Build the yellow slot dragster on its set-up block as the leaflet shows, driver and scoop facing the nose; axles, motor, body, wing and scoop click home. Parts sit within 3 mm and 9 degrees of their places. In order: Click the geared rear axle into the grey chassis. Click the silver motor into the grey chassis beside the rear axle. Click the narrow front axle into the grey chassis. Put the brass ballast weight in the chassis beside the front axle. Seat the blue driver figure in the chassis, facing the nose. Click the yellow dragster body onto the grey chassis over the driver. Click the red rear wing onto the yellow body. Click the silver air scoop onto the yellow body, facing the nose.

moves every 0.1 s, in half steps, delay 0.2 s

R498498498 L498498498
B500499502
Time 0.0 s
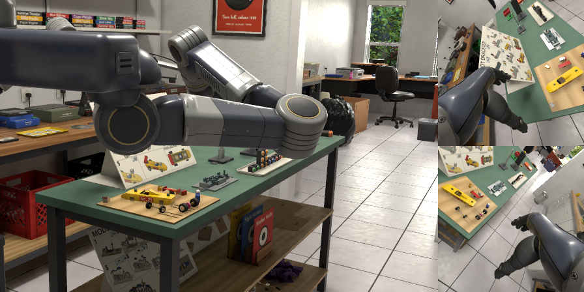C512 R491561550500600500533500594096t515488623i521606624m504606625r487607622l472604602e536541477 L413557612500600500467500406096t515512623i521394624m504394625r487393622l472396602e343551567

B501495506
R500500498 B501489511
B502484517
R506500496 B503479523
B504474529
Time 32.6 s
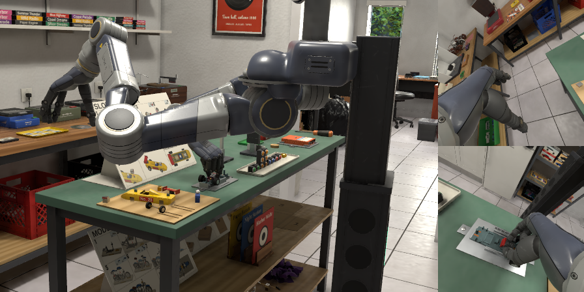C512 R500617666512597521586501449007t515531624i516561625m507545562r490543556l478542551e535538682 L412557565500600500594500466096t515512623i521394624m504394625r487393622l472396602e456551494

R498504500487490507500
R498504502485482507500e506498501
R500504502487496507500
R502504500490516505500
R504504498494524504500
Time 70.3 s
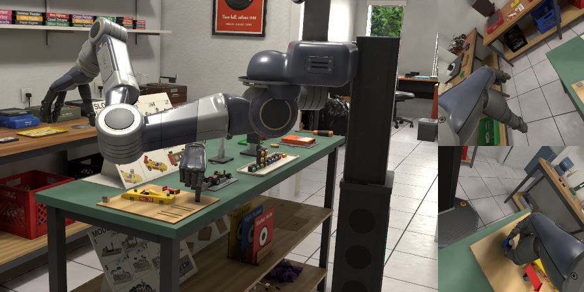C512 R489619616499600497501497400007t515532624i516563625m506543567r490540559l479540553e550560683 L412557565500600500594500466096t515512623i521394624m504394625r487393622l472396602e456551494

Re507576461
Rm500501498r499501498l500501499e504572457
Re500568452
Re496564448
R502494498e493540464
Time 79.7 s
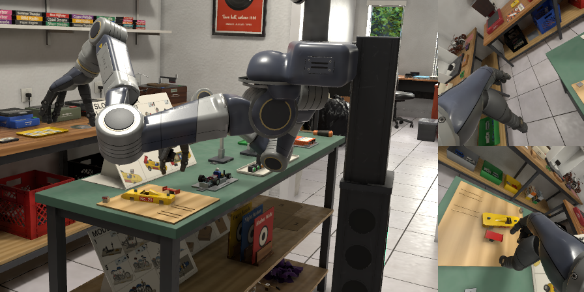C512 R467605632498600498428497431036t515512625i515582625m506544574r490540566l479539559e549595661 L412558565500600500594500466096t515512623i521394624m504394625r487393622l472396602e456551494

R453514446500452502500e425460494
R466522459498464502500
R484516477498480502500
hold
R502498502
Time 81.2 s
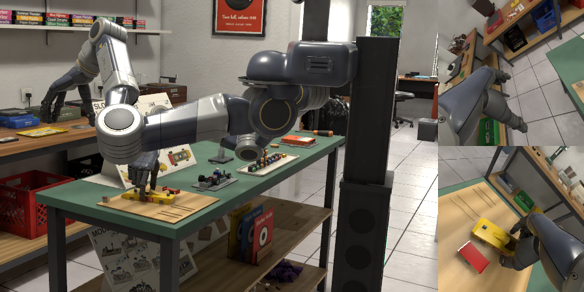C512 R452619616499600497472497404036t515512625i515582625m506544574r490540566l479539559e529588658 L412558565500600500594500466096t515512623i521394624m504394625r487393622l472396602e456551494

R502500500
Rt500506500i500496500
Rt500507500i500490500
R502500500i500495500
Rt500505500i500495500
R502500500t500500499
Rt501508498i501490498m500500499r500500499l500500499
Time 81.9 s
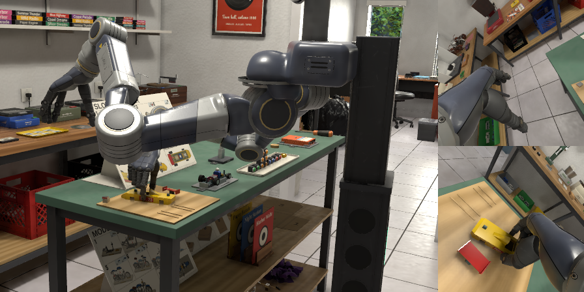C512 R452620616499600497472497404026t515519625i515575625m506544574r490540566l479539559e529588658 L412558565500600500594500466096t515512623i521394624m504394625r487393622l472396602e456551494

Rt501517496i502482496m500500497r500500497l501500497
Rt502523495i503478494
Rm500500497r500500497
Rt502523494i503478494m500500497r500500497l501500497
R502484500i502478494m500500497
R504466502500502500500m500500497r500500497
R515440513500514500500t502522495m500500497r500501497l500500498
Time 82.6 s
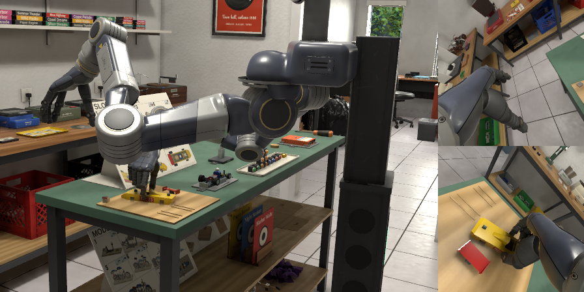C512 R452620616499600497472497404022t515521624i516572625m506544570r490540562l479539556e529588658 L412558565500600500594500466096t515512623i521394624m504394625r487393622l472396602e456551494

R528424528500528500500t502521495i503479494m500500497e524490528
R544440544500542500500t501519496i502481496m500500497r500501497l500501498
R555466556500552500500t501517496i502483496m500500497
R559486559500556500500t501516497i502484497m500501498r500501498
R557496559500556498500t501514497i502486497l500501499
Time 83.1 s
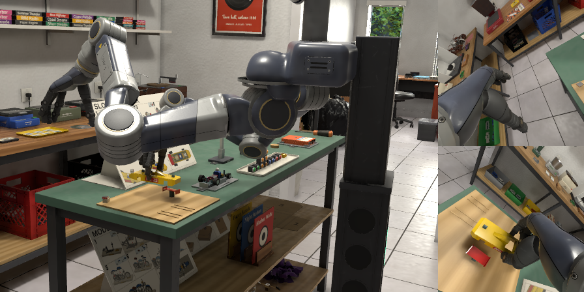C512 R457605622498600498453497412022t515521624i515572625m506544565r490541558l479539553e535588663 L412558564500600500594500466096t515512623i521394624m504394625r487393622l472396602e456551494

R555500557500556498500t501512498i502487498m500501499r500501499
R557500557500556500500i501488498r499501499
R557500557500554500500t501511498l500501500
R557498557502554498500t501510498i501489497r499501499e553526467
R557498557502556498500t501509499i501490498e549522466
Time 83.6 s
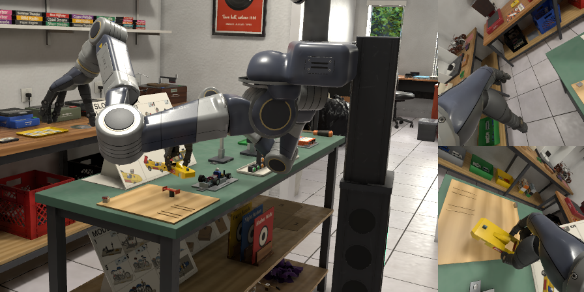C512 R473603639497600498414496449023t515520624i515572626m506545563r490542556l479541551e557599658 L412558565500600500594500466096t515512623i521394624m504394625r487393622l472396602e456551494

R555500557502556500500t500508499i501491498
R555500559502556500500t500513498i501488498
R557500559500556498500t501517497i502485497
R557500557500556498500
R555502556502554498500
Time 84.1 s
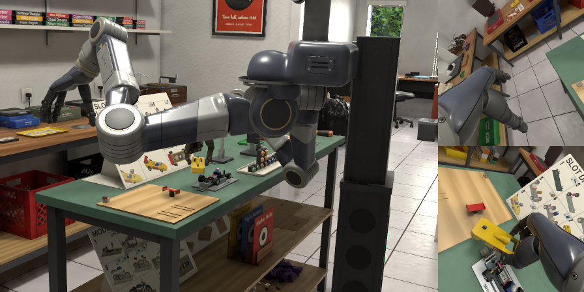C512 R487603654496600500400496496024t515519624i515572625m506545562r489543556l478541551e570606646 L412557565500600500594500466096t515512623i521394624m504394625r487393622l472396602e456551494

R548508550502546498500t501514497i501486497
R537512539500536498500t501512498i501487498
R520508520500520498500t501511498i501488498
R506502505t501510498i501489498
R502500498502500500500t501508499i501491498
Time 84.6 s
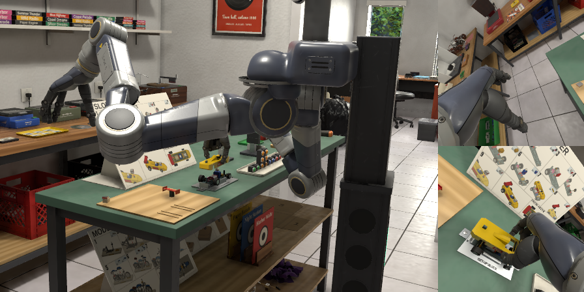C512 R502605671497600501412497547023t515520624i515572625m506545562r489543556l478541551e573611634 L412558565500600500594500466096t515512623i521394624m504394625r487393622l472396602e456551494

R502500498t501506499i501493499m500500501r500500501
Rt500505499i501494499m500499502r500500502l501500501
R502502498t500507499i501493499m500499503r500499502l501499502
R502516500500498500500t500509499i501492499e503504486
R502532500500496500500t500512498i501489498m500501500l500501500e501508466
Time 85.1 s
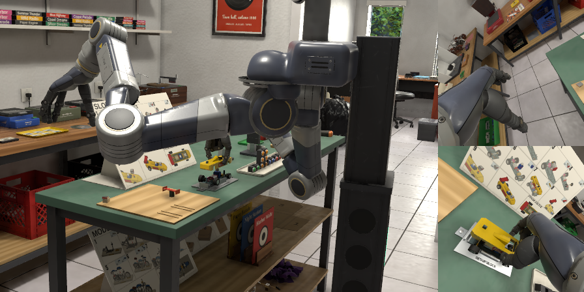C512 R502605671497600502413497549024t515519625i515572626m506545563r489543556l478541551e573611633 L412558565500600500594500466096t515512623i521394624m504394625r487393622l472396602e456551494

R502536500m500501498r500501498l500501499
R500532498t501510498i501490498
R500524498t501508499i501491498l500500499
R502516500t501507499i501492499
R502510500i501493499m500499501r500500501l500500501
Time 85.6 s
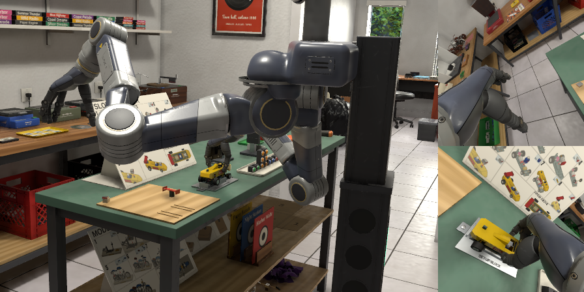C512 R502613671497600502412497548024t515520624i515572626m506545564r490543557l478542552e572613623 L412558565500600500594500466096t515512623i521394624m504394625r487393622l472396602e456551494

R502508500t500509499i501492499
R504508500t500508499
R504508498e491502485
Rt501507499i501493499m500500501e491502491
Rt501506499i501494499l501499501
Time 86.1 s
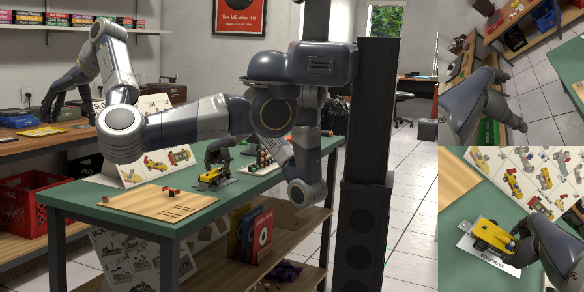C512 R502616671497600502412496548024t515520625i515572626m506544564r490543558l478542552e570614618 L412557564500600500594500466096t515512623i521394624m504394625r487393622l472396602e456551494

Rm500500502r500499501
hold
Rt501511498i501489498r500499501
R502506500t501522495i502479494
R502508500t503533490i504468489m500500499
R502516500t503535488i505466487m500500498r500501498l500501499
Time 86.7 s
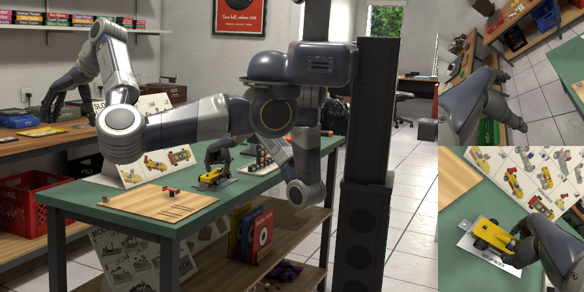C512 R502617671497600502412497548024t515520624i515572626m506544566r490542559l478541553e569614617 L412558565500600500594500466096t515512623i521394624m504394625r487393622l472396602e456551494

R502524500i506467488l500501498
R500524500t504533489i506468488m500501498r500501498
Rt503531490
Rt503530491i502468489r500501499
Rt501535488i493464485m500500499
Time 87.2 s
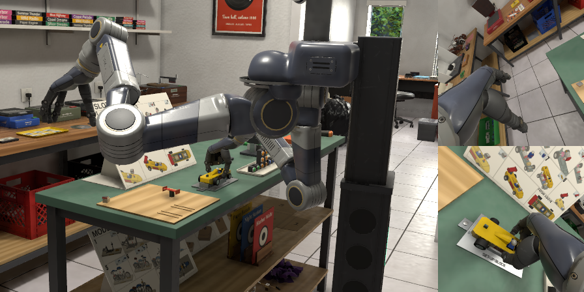C512 R503618671497600504413495548021t515522624i518572626m506545564r490542557l478542552e569614614 L412557564500600500594500466096t515512623i521394624m504394625r487393622l472396602e456551494

R497518492t501536487i494464485
R500510500t504533489i501465486
R500502502496498500500t505532490i502466487
R503494508492500505500t506531491i505467489
R505490510489500509500t506528492i505471491
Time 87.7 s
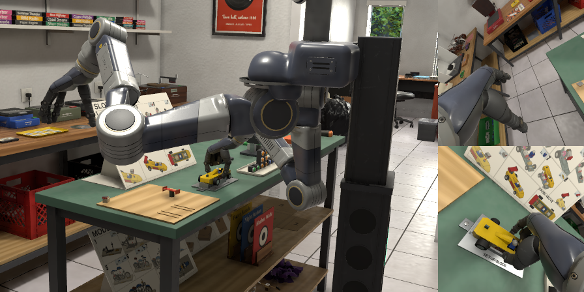C512 R502618670498600503412497548021t512522623i515572625m506545563r490543556l478542551e569615615 L412558564500600500594500466096t515512623i521394624m504394625r487393622l472396602e456551494

R504492506493500507500t505525494i504477493
Rt504521495i503482495
Rt502517497i502485497
R504498502t502516497i502486497
Rt502521495i502482495
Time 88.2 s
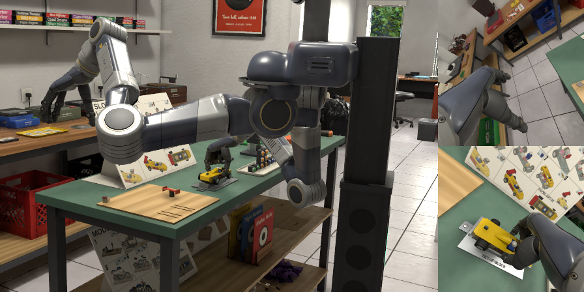C512 R502617671494600496412497547023t513520624i515571625m506545563r490543556l478542551e570614619 L412557564500600500594500466096t515512623i521394624m504394625r487393622l472396602e456551494

R502500502502502500500t502522495i502480495
R502504502504502498500t502525494i502477493
R502506500508500495500t502527493i503474492
R502506500510500495500
Rt502528492
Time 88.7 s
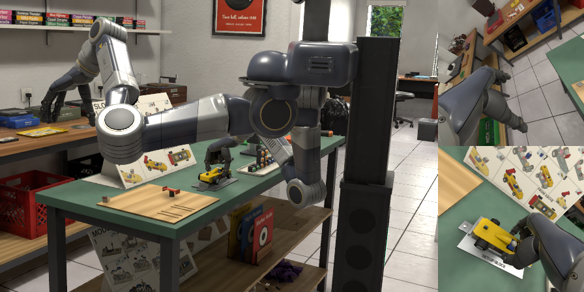C512 R502617671495600497412497548023t513520624i516571626m506545563r490543556l478542551e570614618 L412557564500600500594500466096t515512623i521394624m504394625r487393622l472396602e456551494

R502504502502500498500
hold
R502504502
hold
Rt501527493
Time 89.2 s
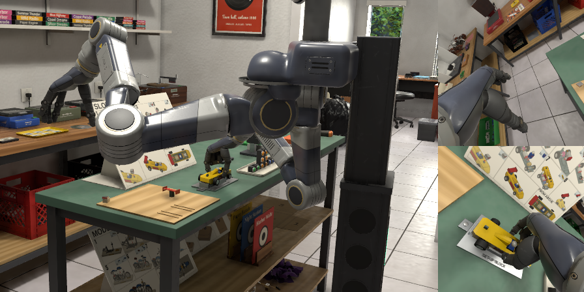C512 R502617671497600502412496548023t513521624i516571626m506545563r490543556l478542551e569614616 L412558564500600500594500466096t515512623i521394624m504394625r487393622l472396602e456551494

Rt501526493i502476492
R502498502
R502494502t501524494i502477494
R502494502494500503500
R502496502489500507500
R500498504491500507500t502523495i503479494
R500500504t502520496i503482495
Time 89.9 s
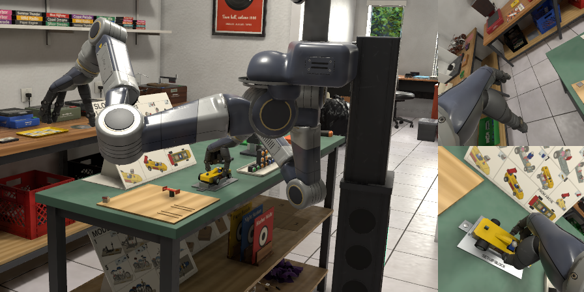C512 R502617671496600499412497548023t512520624i515571626m506545563r490543556l478542551e570614618 L412558565500600500594500466096t515512623i521394624m504394625r487393622l472396602e456551494

R504500500t501518496i502485496
R508500497t500518496i501486496
R504502502502500498500t501521495i501484496
R501502506506500496500t502525494i502478494
R502502504508500497500t503529492i503473492
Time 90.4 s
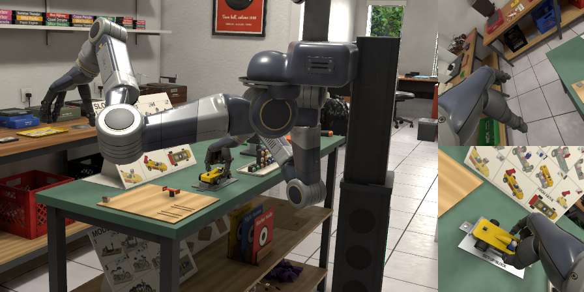C512 R502617671494600496412497548023t512520624i516572626m506545563r490543556l478542551e570614618 L412558565500600500594500466096t515512623i521394624m504394625r487393622l472396602e456551494

R506502501508500497500t502530491i503473491
R504504502506500497500
R500504502504500498500t501528492
R500502500
R500502500502500500500
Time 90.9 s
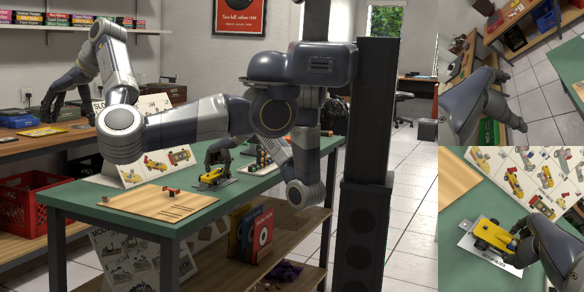C512 R502617671497600501412497548022t513521624i518572626m506545563r490543556l478542551e569614616 L412558564500600500594500466096t515512623i521394624m504394625r487393622l472396602e456551494

Rt501526493i501475492
Rt501525493i501476493
Rt501524494i501477493
Rt502523494i502478494
Rt501517496i501484496
R502504502t500506499i500494499
Rt500499500i500501500
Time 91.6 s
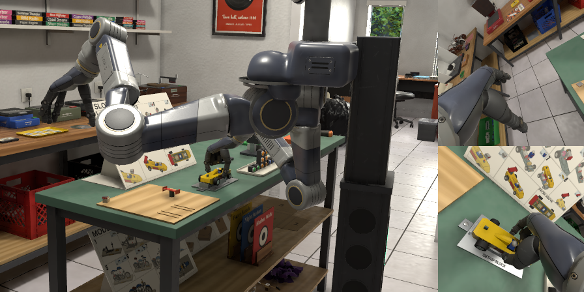C512 R502617671497600502412497548023t512521624i517572626m506545563r490543556l478542551e569614616 L412558564500600500594500466096t515512623i521394624m504394625r487393622l472396602e456551494

R502502502t500498500i500502500
R502498502t500497500i500503500
R502486502t500496500i500504500
R502472500t501492500i499508500m500499505r500498503l500499501
R502460498t502494500m500499506r500499503l501498505
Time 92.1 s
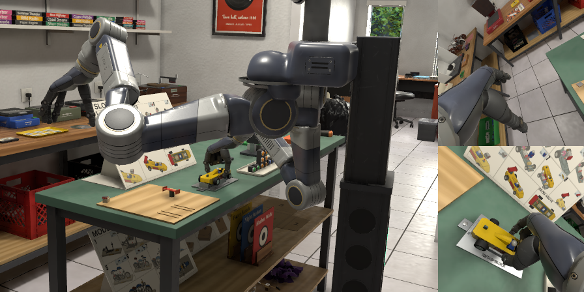C512 R502617671497600502412497548027t512518624i516575626m506545563r490543556l478542551e569614616 L412558565500600500594500466096t515512623i521394624m504394625r487393622l472396602e456551494

R502458498m500500506r500498506l500499504
R502474498t502500500m500500506r500499504l500499503
Rm500500505l500500502
Rm500499504r500500502
Rr500500502l501500502
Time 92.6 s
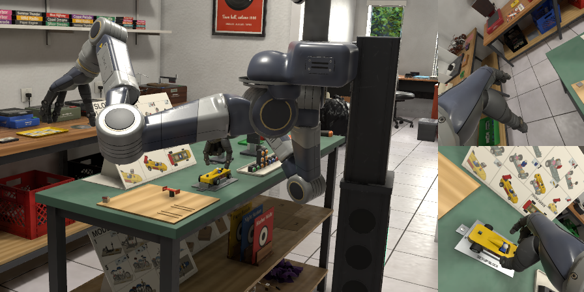C512 R502609671497600502412496548037t514512624i515582626m506544571r490541562l478540556e571613627 L412557565500600500594500466096t515512623i521394624m504394625r487393622l472396602e456551494

R497496494t500495500i499504499r500500502e505496512
R477484466r500500502l500500502e500492526
R454474434i500503500
R440482415l500500501
R436492409r500499501
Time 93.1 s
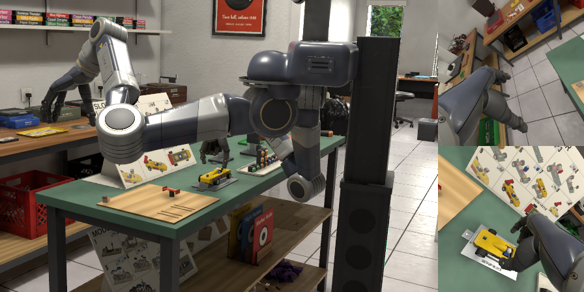C512 R498607666497600502412497548041t515508624i515585625m506543574r490541565l478540558e571612630 L412557565500600500594500466096t515512623i521394624m504394625r487393622l472396602e456551494

R436498409
R436500409e450484544
R436500411e436478546
R438500413498502502500e427478534
R447506424
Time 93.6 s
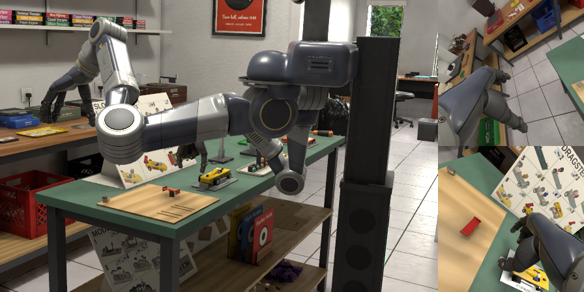C512 R480605641498600503412497548043t515507624i515586626m506543574r490540566l478540559e561609640 L412558565500600500594500466096t515512623i521394624m504394625r487393622l472396602e456551494

R461512441
R479508468
R495502490
hold
hold
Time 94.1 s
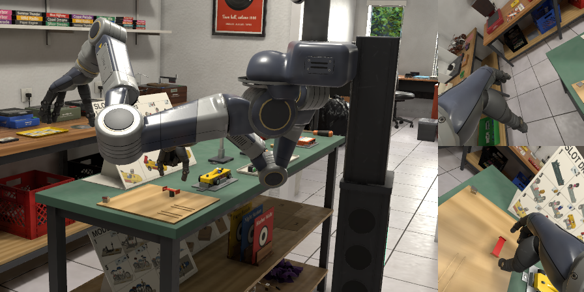C512 R469607626497600502413496549043t515507624i515586626m506543574r490540566l478540559e546605644 L412558564500600500594500466096t515512623i521394624m504394625r487393622l472396602e456551494

R502528502500508500500
R500554504500514500500
R502548502500510500500
R502530500
R502514500
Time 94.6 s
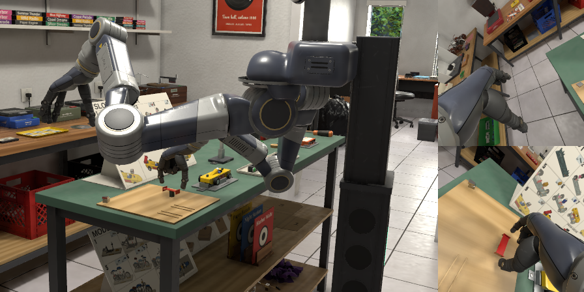C512 R469614626497600502416497554043t515507624i515586626m506543574r490540566l478540559e550608640 L412558564500600500594500466096t515512623i521394624m504394625r487393622l472396602e456551494

R502504502
hold
hold
Rt500505501i500497500
R502500500t500512501i500489500
R502502500t500501500i500497500
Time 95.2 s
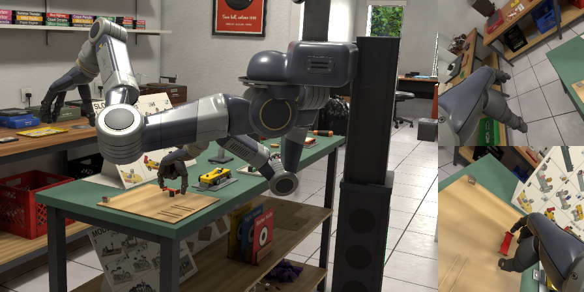C512 R469617626497600502416497555043t515507624i515586626m506543574r490540566l478540559e553609638 L412558564500600500594500466096t515512623i521394624m504394625r487393622l472396602e456551494

Rt501508499i501493499m500500499r500500499
Rt502520496i502481496m500500497r500500497l501500498
Rt503534492i503469492
Rt502533491i503468491m500500497r500500497l501500497
Rt503534490i504467490m500500497r500500497
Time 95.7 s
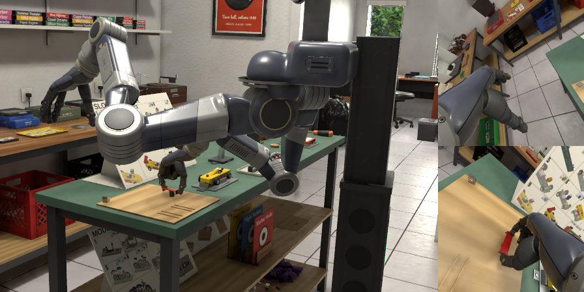C512 R469618626497600502416497555029t515516624i516577625m506543572r490540564l479540558e554610637 L412558564500600500594500466096t515512623i521394624m504394625r487393622l472396602e456551494

R502496500t503534490i504467490m500500497r500500497l500500498
R502484500i503468491m500500497r500500497l500500498
R504468502t503531492i502470492m500500497r500500497l500500498e478486524
R511446511t502527493i503473493m500500497l500501498e471480535
R522430524500498500500t501522495i503477495m500500497r500501498l500501498e471478537
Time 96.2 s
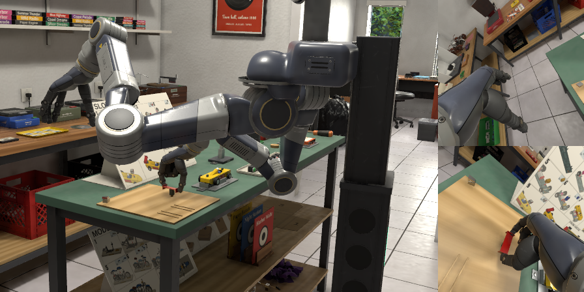C512 R469616626497600502416497555028t515517624i515577625m507543568r490540561l479540555e552609638 L412558564500600500594500466096t515512623i521394624m504394625r487393622l472396602e456551494

R540442543500496500500t501519497i502481497r500501498l500501498e500490526
R553464560500496500500t501517497i501483497m500501498l500501498e535504509
R560484569498496500500t501516497i502484497r499501499e558512493
R562496571500496500500t501516497m500501499e564516478
R562500569500496498500t501519496i502480496r499502499e561518467
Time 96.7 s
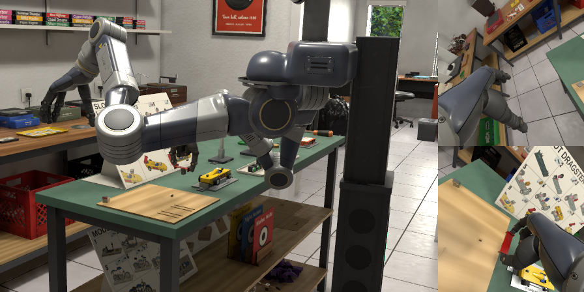C512 R478602637497600502415496552029t515517624i515577625m507544564r491540557l478541551e552606645 L412558564500600500594500466096t515512623i521394624m504394625r487393622l472396602e456551494

R560504565500494498500t501525494i502475494e551514460
R549514556t502528493i503472493e540516452
R536520541502498500500t502529493i503471493r500501499e526516452
R520514520t503528493i503472493
Ri502473493
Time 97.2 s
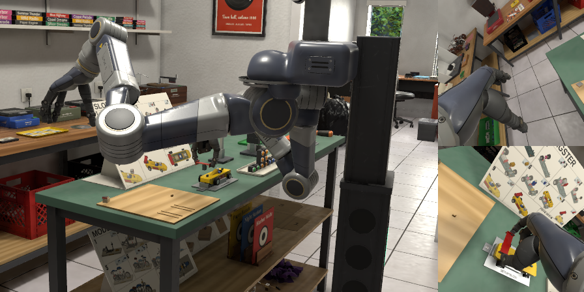C512 R493604655497600501413497549029t515517624i516577625m507545563r490542556l478542551e568611634 L412558565500600500594500466096t515512623i521394624m504394625r487393622l472396602e456551494

Rt502526494i502476494
Rt502523495i503478495
R502500500t502521496i503480496
R502508500t501519497i502482497
R502516498500498500500
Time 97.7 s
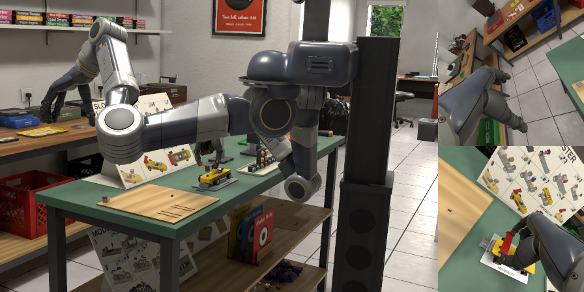C512 R495605657497600502413497549029t515517624i515577625m507545563r490543556l478542551e569612630 L412558565500600500594500466096t515512623i521394624m504394625r487393622l472396602e456551494

R502516498i502481496
R502512500t501520496
R502510500
R502508500
R502506500t502522496i502479496
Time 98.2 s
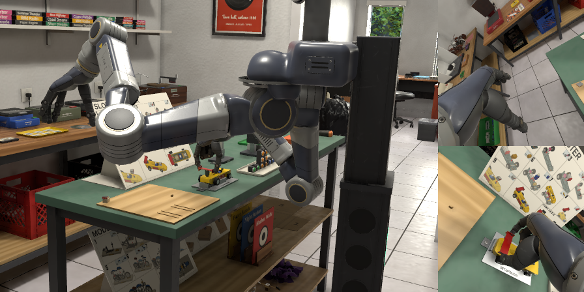C512 R495609657497600502412497548029t515517625i515577625m507545563r490543556l478542551e569613624 L412558564500600500594500466096t515512623i521394624m504394625r487393622l472396602e456551494

Rt502524495i502477495
hold
hold
R502506500
R502508502i502478495
